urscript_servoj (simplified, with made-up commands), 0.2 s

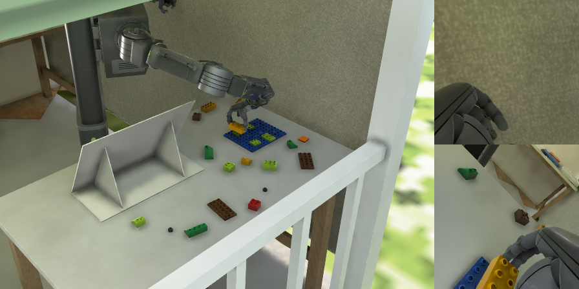R joints 80 48 -110 88 126 -65 -102, 432 -195 61, -1 1 -100, -58 81 1, 58, tips 13 3 105, 20 73 105, 5 73 105, -9 35 47, -18 35 43. L joints 70 136 -87 130 51 -23 51, 300 558 273, 31 15 -94, -85 -39 -34, 9, tips 14 -24 91, 14 -55 92, 5 -37 62, -8 -34 56, -18 -33 50. Torso joints 762. Base. Camera -37 -1831 1077, 19 82 -55, 97 -23 0
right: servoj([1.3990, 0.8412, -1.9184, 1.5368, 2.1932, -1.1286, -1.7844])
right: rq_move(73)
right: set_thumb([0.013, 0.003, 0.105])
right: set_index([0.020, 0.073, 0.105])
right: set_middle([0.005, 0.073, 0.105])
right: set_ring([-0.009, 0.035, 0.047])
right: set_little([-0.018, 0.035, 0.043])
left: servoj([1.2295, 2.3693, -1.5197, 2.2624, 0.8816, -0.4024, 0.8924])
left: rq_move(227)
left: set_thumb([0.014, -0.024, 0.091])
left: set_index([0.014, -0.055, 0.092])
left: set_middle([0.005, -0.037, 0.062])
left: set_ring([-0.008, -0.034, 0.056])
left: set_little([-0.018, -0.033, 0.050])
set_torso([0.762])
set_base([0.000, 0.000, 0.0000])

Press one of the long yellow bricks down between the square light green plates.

right: servoj([1.3495, 0.8161, -1.8892, 1.3959, 2.2241, -1.1156, -1.8081])
right: rq_move(120)
right: set_thumb([0.015, 0.036, 0.100])
right: set_index([0.019, 0.056, 0.104])
right: set_middle([0.005, 0.057, 0.102])
right: set_ring([-0.009, 0.036, 0.047])
right: set_little([-0.018, 0.034, 0.043])
left: servoj([1.2290, 2.3702, -1.5195, 2.2625, 0.8821, -0.4018, 0.8920])
left: rq_move(228)
left: set_index([0.015, -0.054, 0.092])
left: set_middle([0.005, -0.037, 0.061])
left: set_ring([-0.008, -0.034, 0.055])
